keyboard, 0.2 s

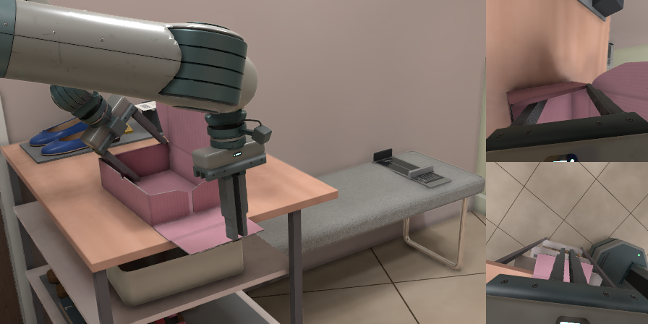R -38 551 1095, 4 100 -6, -79 0 -61, 11. L -250 536 1462, 48 76 43, 56 -65 51, 98. Base. Camera 1331, -2 36 93, 100 5 0

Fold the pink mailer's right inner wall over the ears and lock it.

L> x1
